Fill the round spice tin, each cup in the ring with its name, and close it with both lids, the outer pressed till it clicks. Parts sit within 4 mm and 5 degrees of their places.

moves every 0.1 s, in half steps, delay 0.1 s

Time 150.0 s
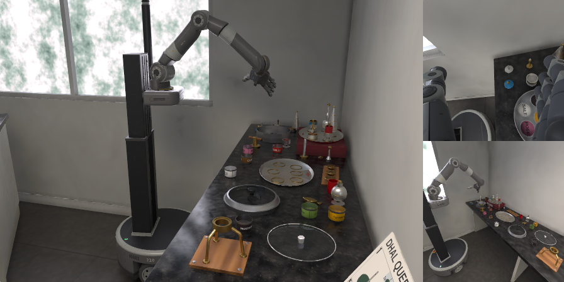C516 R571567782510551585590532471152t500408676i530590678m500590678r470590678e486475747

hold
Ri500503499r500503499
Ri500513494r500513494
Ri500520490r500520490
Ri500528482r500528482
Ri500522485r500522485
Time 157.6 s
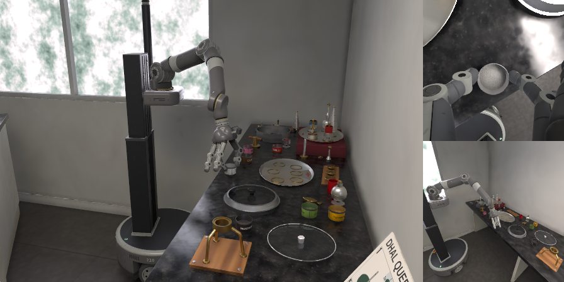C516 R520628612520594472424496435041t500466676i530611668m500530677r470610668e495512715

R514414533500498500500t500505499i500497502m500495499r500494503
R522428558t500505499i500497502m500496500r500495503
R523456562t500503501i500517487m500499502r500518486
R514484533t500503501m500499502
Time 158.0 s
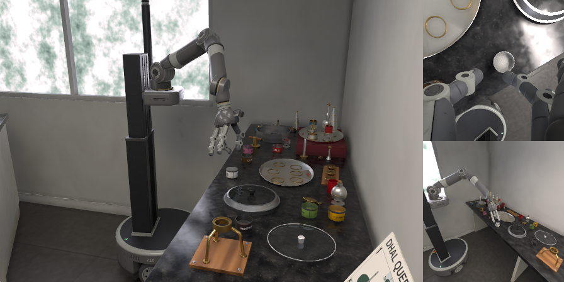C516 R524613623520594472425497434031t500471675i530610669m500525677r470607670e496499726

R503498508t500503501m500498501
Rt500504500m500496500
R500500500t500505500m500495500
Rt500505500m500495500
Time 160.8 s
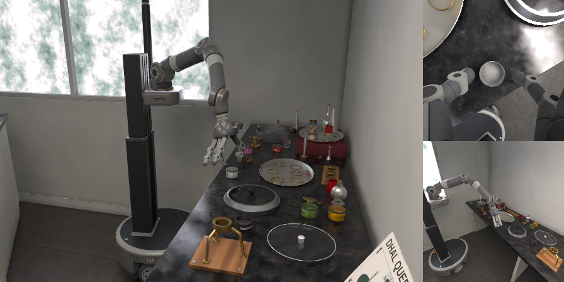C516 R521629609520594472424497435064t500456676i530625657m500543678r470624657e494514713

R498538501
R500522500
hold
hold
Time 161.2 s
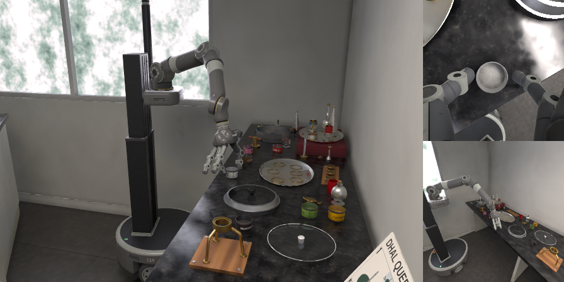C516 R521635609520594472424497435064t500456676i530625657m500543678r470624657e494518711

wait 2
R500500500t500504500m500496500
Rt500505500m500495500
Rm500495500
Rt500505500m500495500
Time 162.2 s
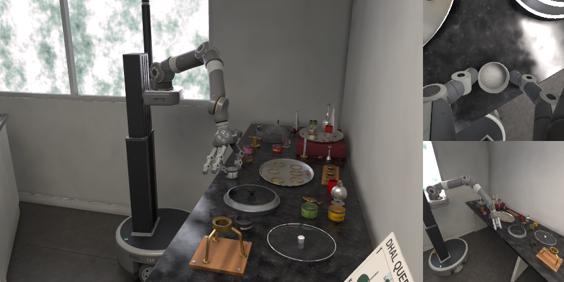C516 R521635609520594472424497435051t500462676i530625657m500536678r470624657e494517711

Rt500505499i500495504m500492498r500494505
R500496500i500492507r500493506
R500488500i500492507m500492498r500492506
R501466502t500505499i500492506r500492506
R501444504i500494505r500492506
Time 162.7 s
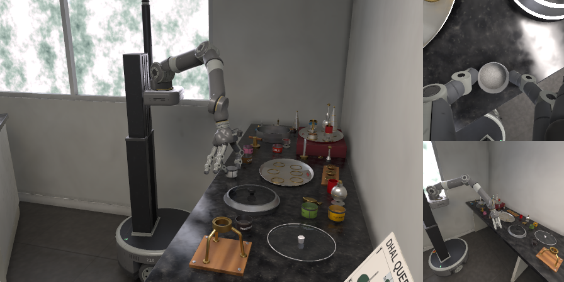C516 R521633609520594472424497435049t500462676i530617664m500535678r470617663e494517712

R506422517i500495503r500492505
R512414536501498502500i500495503r500492505
R521426560r500492505
R529450583i500494504r500493504
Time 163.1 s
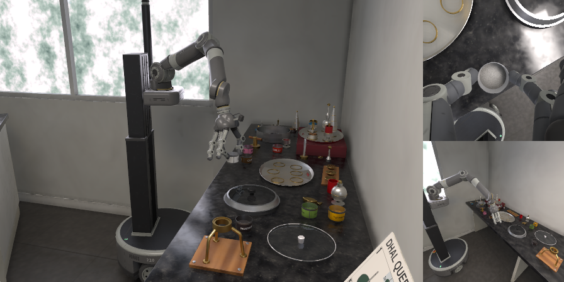C516 R523616615520594472425496434049t500462676i530609669m500534678r470607669e494506718

R535470594500498500500i500494504r500494504e520450578
R536482598
R536492600503498501500
R535498600
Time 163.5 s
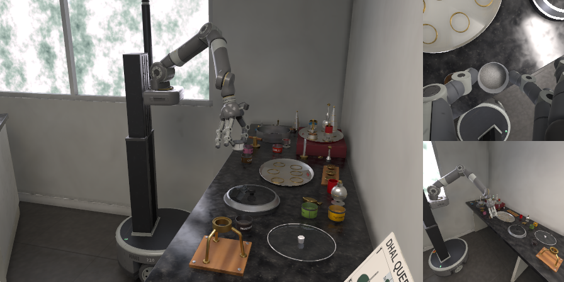C516 R530610636521594472425497434049t500462676i530604673m500534678r470601674e498494735

R535500600501498502500
R536502600
R536502600
R535500600502498499500
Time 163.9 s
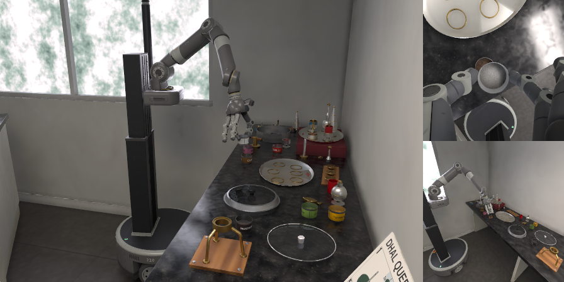C516 R538610658521594472426496433049t500462676i530603673m500534678r470600674e500487751

R535500600
R534500598
R536500600501498502500
R536500600
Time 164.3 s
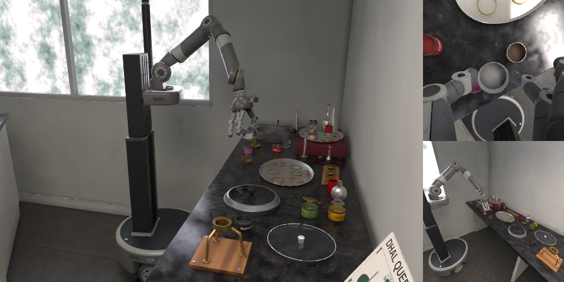C516 R546610680521594472427497432049t500462676i530603673m500534678r470600674e500483766

R535500600
R534500598500498500500
R536500598
R536500598500498500500
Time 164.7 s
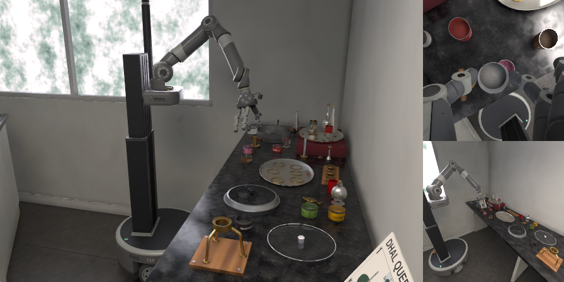C516 R554610702522594473428496431049t500462676i530603673m500534678r470600674e499482783

R535502600
R535502600500498500500
R536502600
R536500598501498502500
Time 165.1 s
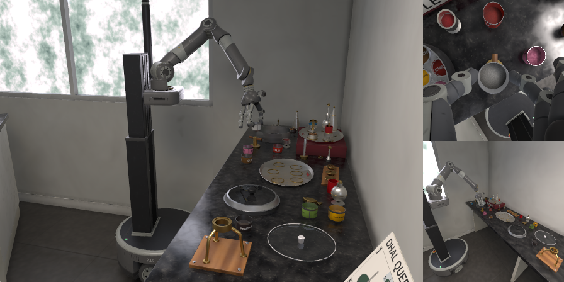C516 R563610727522594473428496430049t500462676i530603673m500534678r470600674e496485805

R534500598e485528573
R536500598502498499500e482528570
R536500600e482528565
R535500600500498500500e481528562
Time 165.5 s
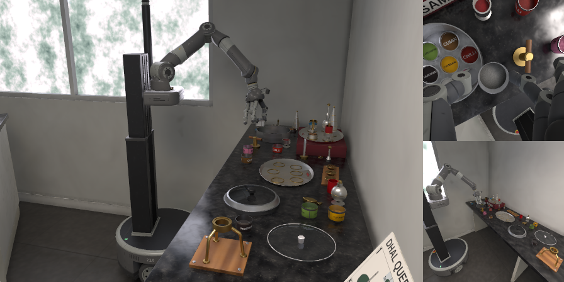C516 R571610749522594474429497429049t500462676i530603673m500534678r470600674e493492821

R534504598
R533508596500498500500
R532516586
R526524569
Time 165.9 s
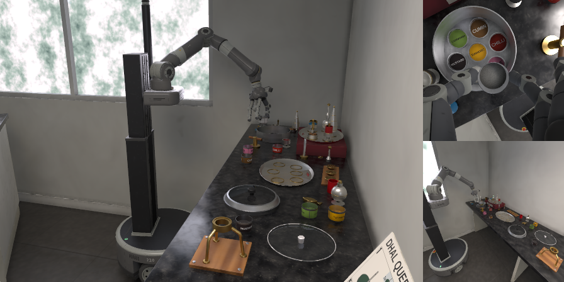C516 R579612770522594473430496429049t500462676i530603673m500534678r470600674e489500832

R517530543
R507530521502498499500
R503518508
hold
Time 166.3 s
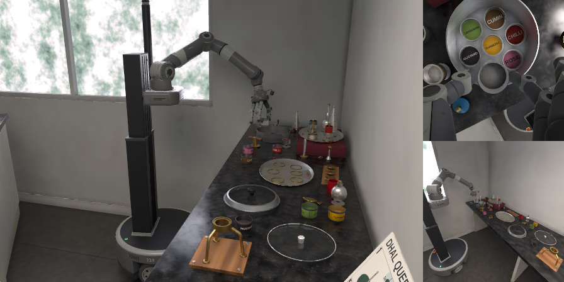C516 R581618777522594474431496428049t500462676i530603673m500534678r470600674e490504835

hold
hold
hold
hold
R499526498502498499500i500501499m500494499r500501499
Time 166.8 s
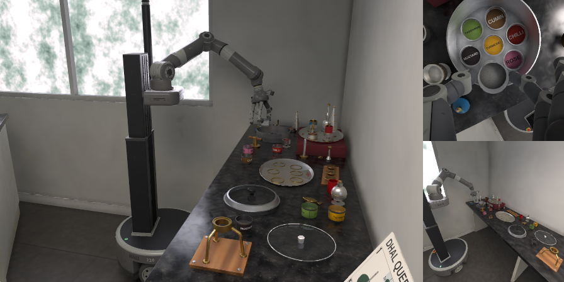C516 R582618777522594474431497428049t500462676i530603673m500534678r470600674e490504835

R499550498504498499500t500504499i500503498m500495499r500503498
R499558498m500496499r500505497
R498552501t500503499i500504497r500507496
R498538501i500504497r500507496
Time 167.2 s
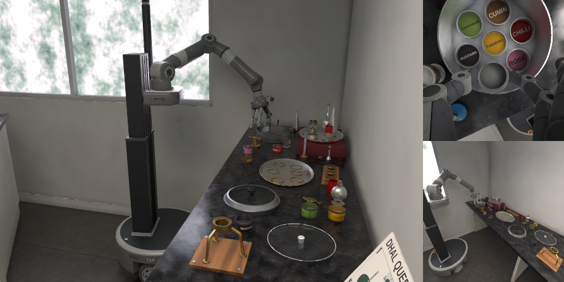C516 R581628777523594476431498428049t500463676i530605671m500535678r470604672e493507833

R500524500t500502500i500505497m500496500r500506496
R500514500i500505497r500505497
R500508500i500504497r500504497
Ri500503498r500503498
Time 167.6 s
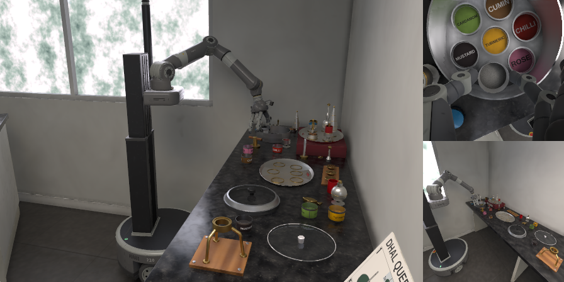C516 R581634777523594476431498427050t500462676i530611668m500535678r470611668e496511833

Rr500503498
Ri500502499
hold
R500500500m500497499
Rt500501500m500499500
R500502500t500499500m500501500r500499500
Rt500498500m500502500
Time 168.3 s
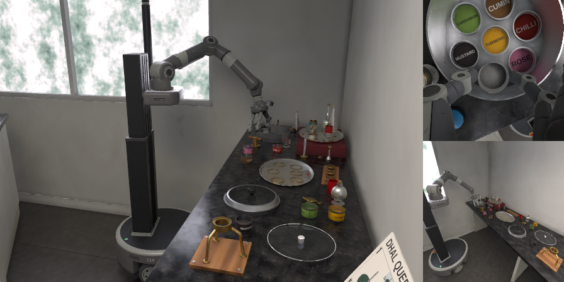C516 R581634777523594476431498427051t500462676i530614666m500536679r470614665e496511833

Rt500496500m500504500
Rt500496500m500504500
R500498500t500497500i500503498r500504498
R500486500i500505496r500505497
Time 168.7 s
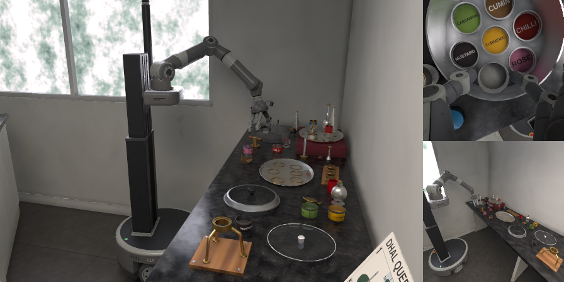C516 R581634777523594476431498427058t500458676i530615665m500540679r470615665e496511833

R500474500r500505497
R499460498i500504496r500505496
R499448492499500498500i500508493r500505496
R501442466494498496500i500509492r500504497
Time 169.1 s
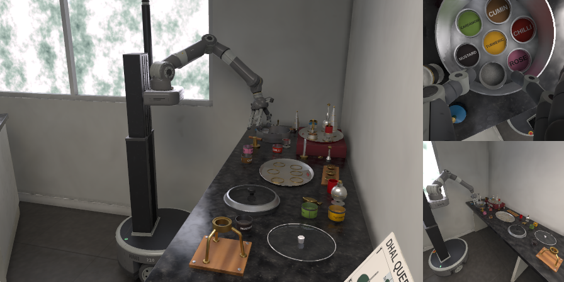C516 R582627776523594476431498427059t500458676i530616664m500540678r470621661e494508833

R503442435489498493500r500504496
R505460411487498492500i500505496
R505480397487498492500i500505496r500503497
R506494394487498492500r500504496
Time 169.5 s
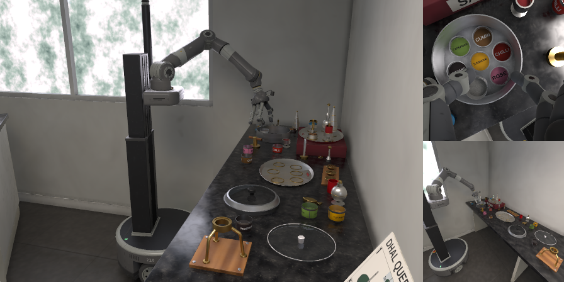C516 R582616758529590468433496426059t500458676i530623658m500540678r470621660e494501828

R505498392489498493500i500501499
R505500392493498498500i500501499
R507500392496498501500r500505496
R508500394i500502498
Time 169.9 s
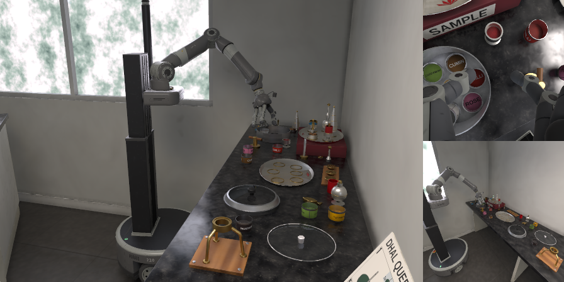C516 R584616734532588463434493425059t500458676i530623659m500540678r470622659e502499813

R507498392499498503500r500503497
R505500392497498503500
R506502394496498501500
R506506407496498499500i500503497
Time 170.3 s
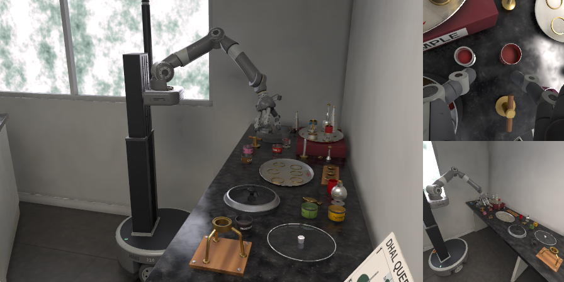C516 R585617710530587462435490425059t500458676i530623659m500540678r470625657e509499795

R504510420495500498500
R503520448495500498500
R503524472
R501516489
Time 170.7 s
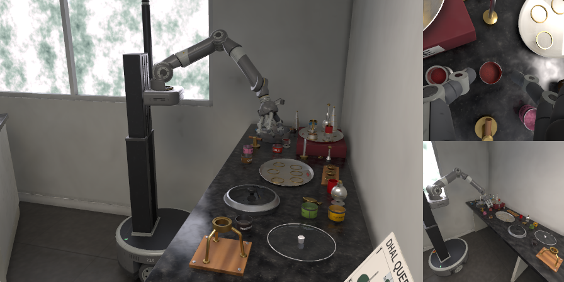C516 R586620697531586460435488425059t500458676i530622659m500540678r470625656e512502787

R499504496499500498500
hold
hold
R499526503t500497500m500502500
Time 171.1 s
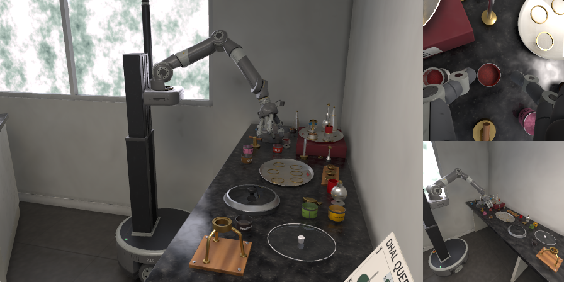C516 R586621696532586460435488425059t500458676i530622659m500540678r470625656e513503785

R497552503498500501500
R498560501t500498500
R500556500
R500538500
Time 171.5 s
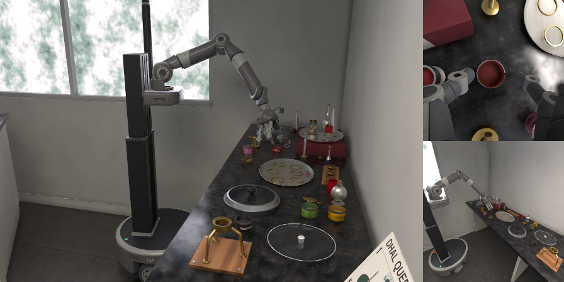C516 R586633697531586459435487425063t500456676i530622659m500542678r470625656e516509782

R500522500
R501508502
R498502501
hold
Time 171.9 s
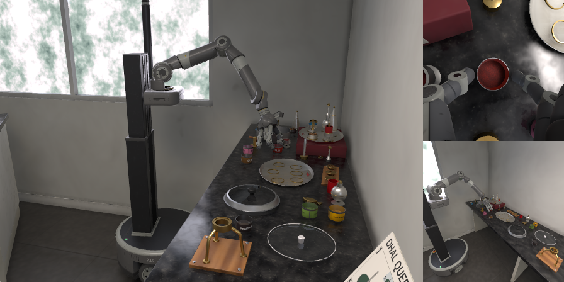C516 R586636697532585459435488425063t500456676i530622659m500542678r470625656e516510781

hold
Rt500504500i500502498m500495500
Rt500505500
Rt500505500m500494500
Rt500505500i500503497m500494500
